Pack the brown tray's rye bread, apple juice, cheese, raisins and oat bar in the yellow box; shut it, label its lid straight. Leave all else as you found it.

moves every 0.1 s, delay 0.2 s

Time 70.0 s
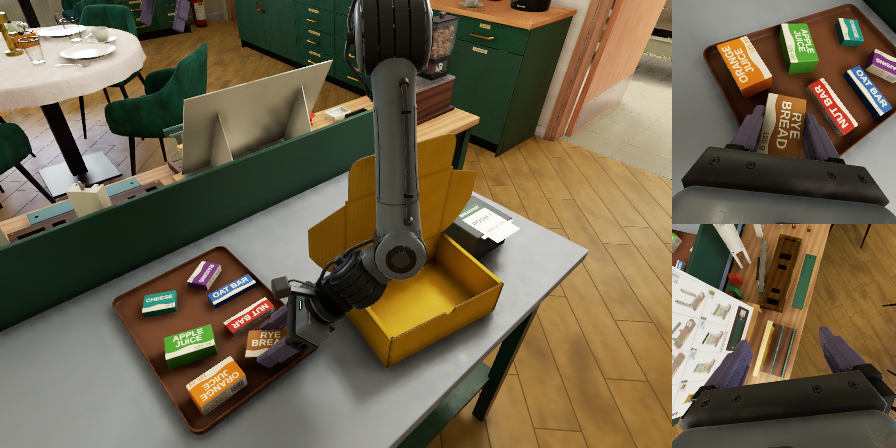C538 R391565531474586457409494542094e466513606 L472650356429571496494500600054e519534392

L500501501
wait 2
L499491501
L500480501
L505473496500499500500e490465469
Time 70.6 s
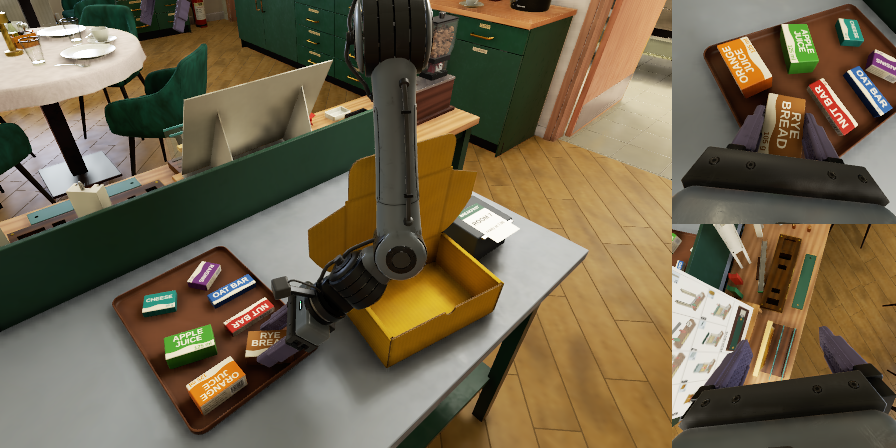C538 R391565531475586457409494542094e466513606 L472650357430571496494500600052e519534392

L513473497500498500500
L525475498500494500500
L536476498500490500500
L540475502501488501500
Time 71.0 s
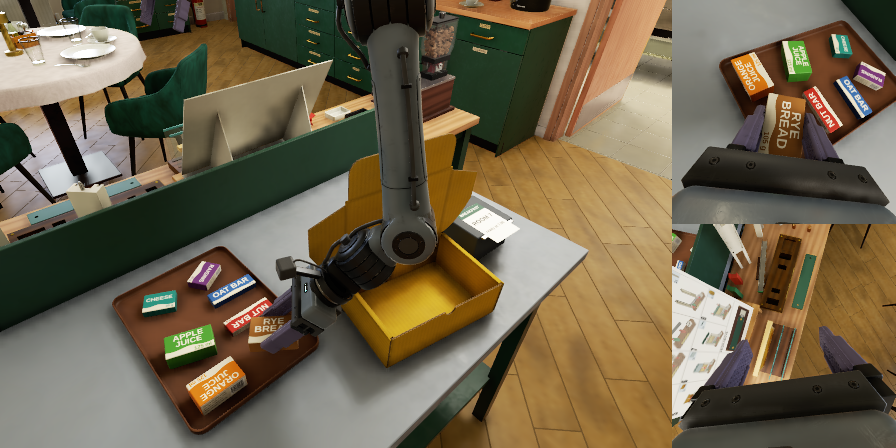C538 R391565531474586457409494542094e466513606 L475639356430571493491500600052e516520380

L538474507500488502500
L539478512500491502500
L541484516500493502500
L543491519499493502500
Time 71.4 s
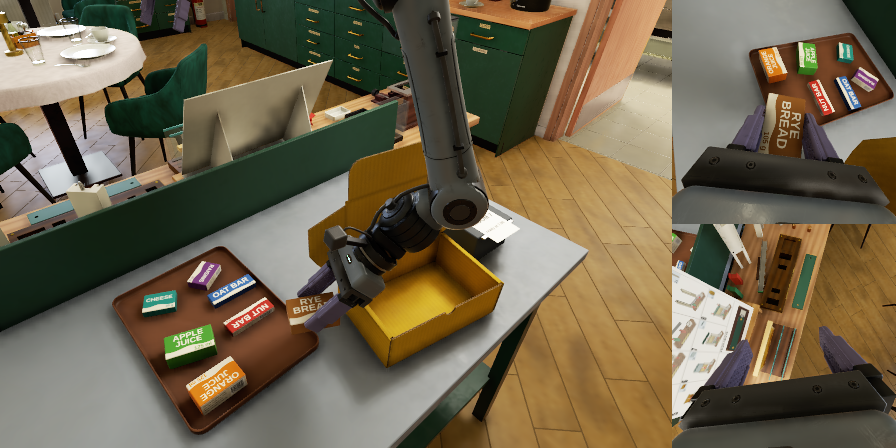C538 R391565531474586457409494542094e466513606 L493627358431570481473500596052e520509373

L543496521499492502500
L542500522500491501500
L539503520501489499500e530507510
L531505517501490498500e528503508
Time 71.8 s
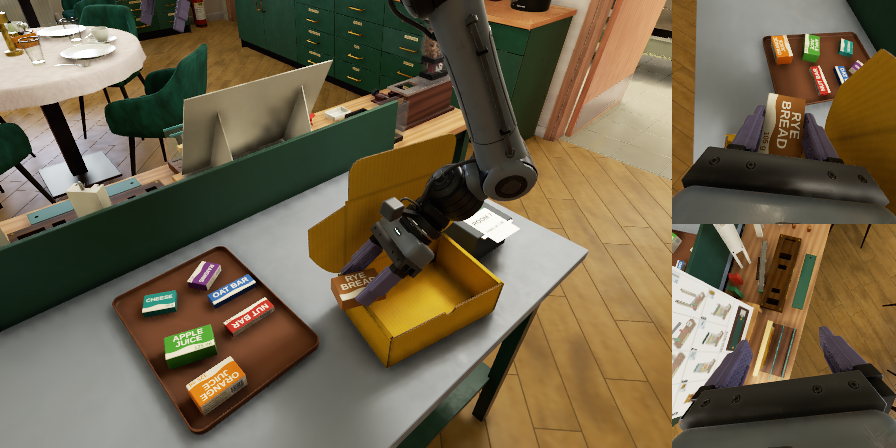C538 R391565531475586457409494542094e466513606 L511624367432568472462500593052e527510375

L522505512501493498500e520502506
L509504506e509501503
Le503500501
L500500500
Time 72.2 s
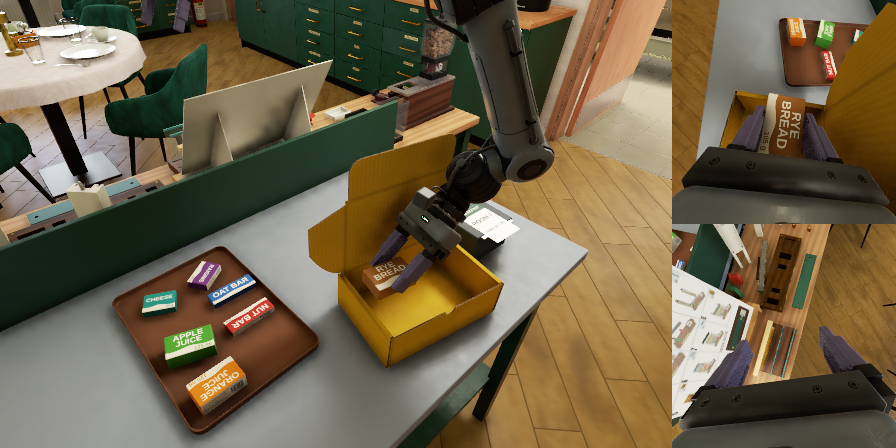C538 R391565531475586457409494542094e466514606 L523626374438570465451500587052e538513379

hold
hold
hold
L500510500
L500521500500500499500
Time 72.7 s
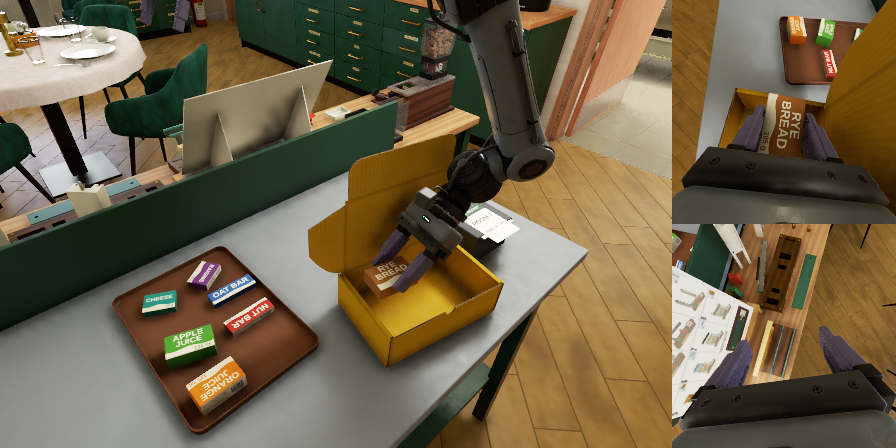C538 R391565531474586457409494542094e466513606 L524626374438570465451500587052e539513379

L500529501
L499533500
L500533501
L501530500
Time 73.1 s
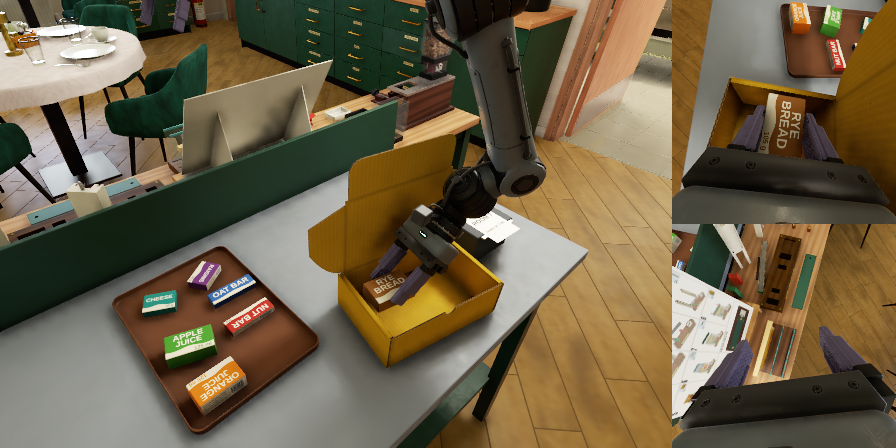C538 R391565531474586457409494542094e466513606 L523636374438571465451500587052e541518383

L501522499
L500514500
L500509500
L500507500
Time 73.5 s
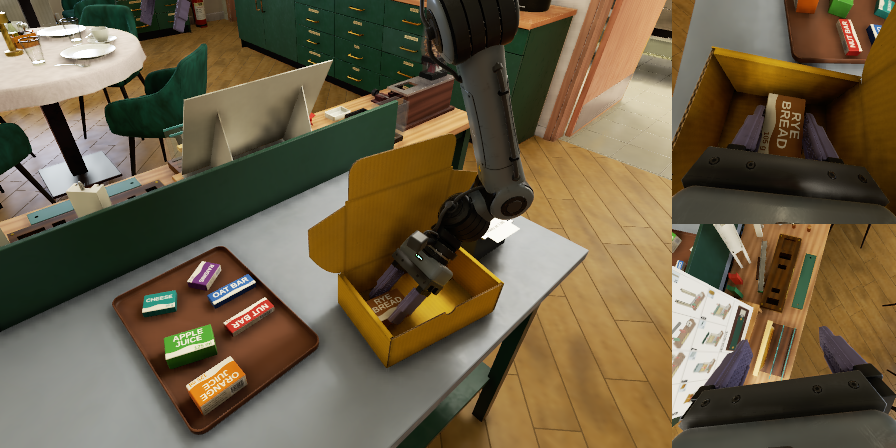C538 R391565532474587457409494542094e466513606 L523648374438571465451500587052e544528393

L500504500
L500501500
hold
hold
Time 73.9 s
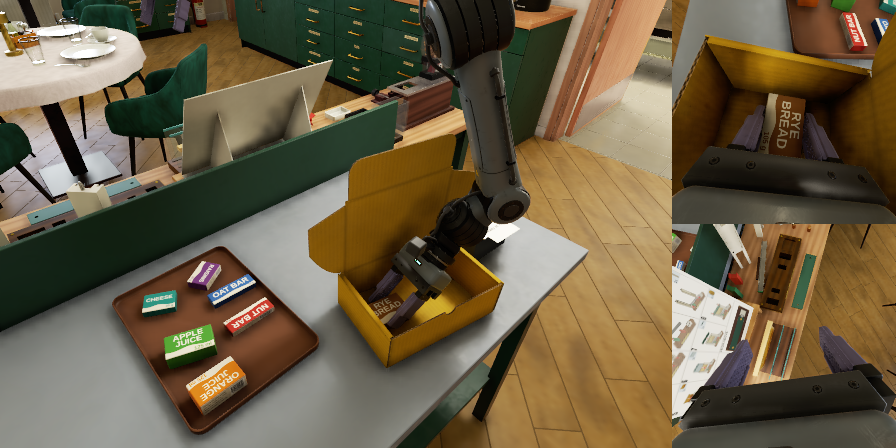C538 R391565531474586457409494542094e466513606 L523650374439571465451500587052e544531396

L500501500500500500516
hold
hold
hold
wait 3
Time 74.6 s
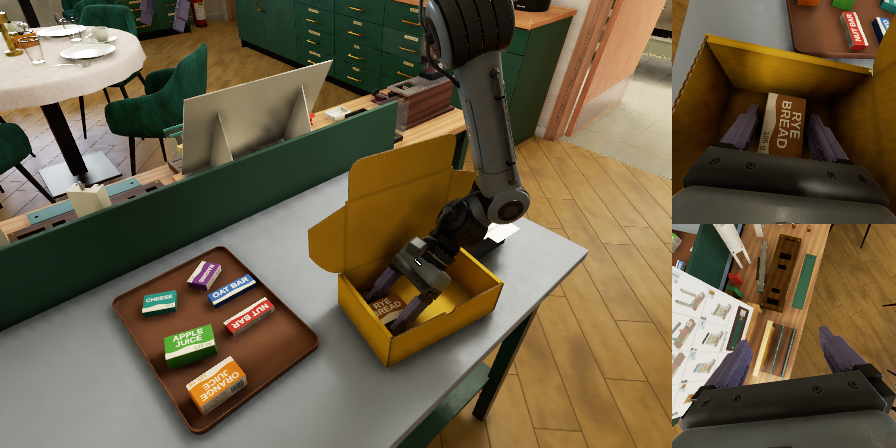C538 R391565531474586457409494542094e466514606 L523650374439571465451500587068e544531396

hold
L500487500
L500472500
L500459498
L498454498
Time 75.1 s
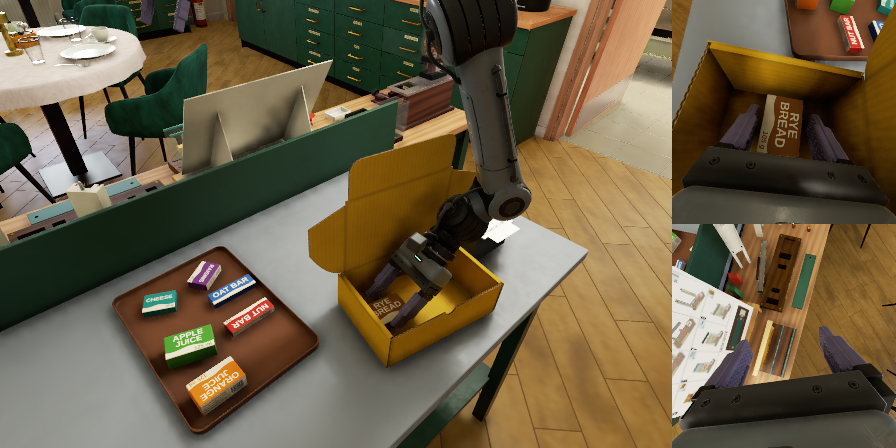C538 R391565532474586457409494542094e466514606 L523647374439571465451500587068e544529394

L488460490501500500500
L476472481501500499500
L465489475502499497500
L460503472503498496500
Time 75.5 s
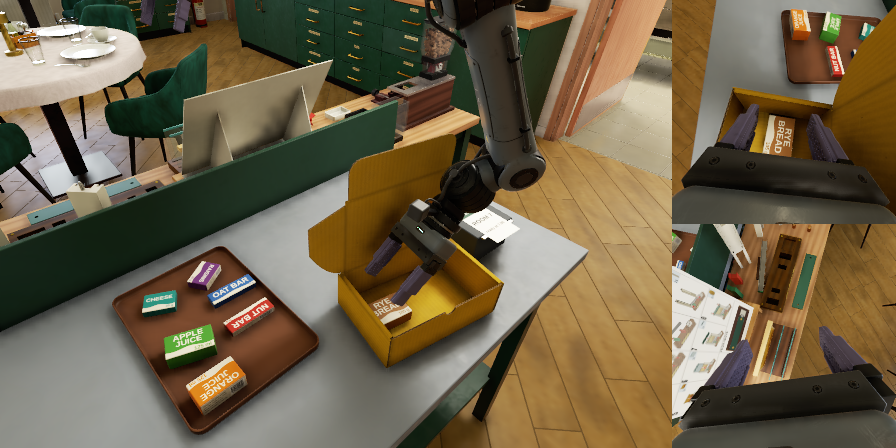C538 R391565531475586457409494542094e466514606 L520629371440572465450500587068e539514380

L456509473503500495500
L455510476503503494500
L454508479503506494500
L453506483503508493500
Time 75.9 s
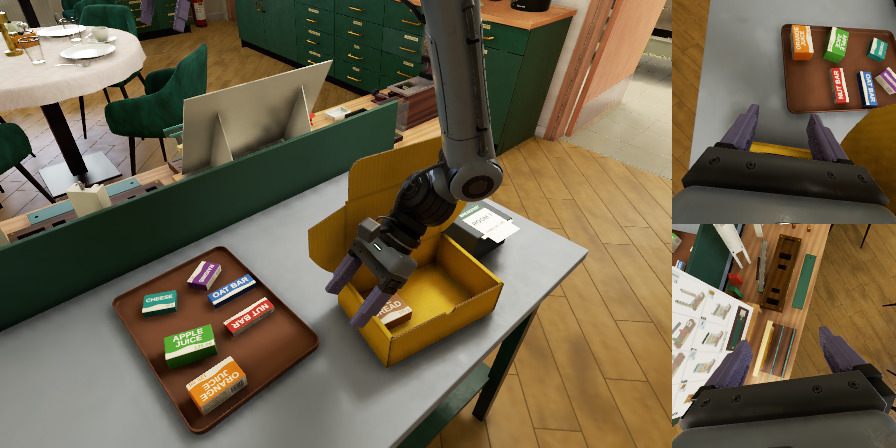C538 R391565531474586457409494542094e466514606 L502630359444577468450500587068e527505372

L452504486503509493500
L449503490503508493500
L450503497503503494500
L449503502502498495500
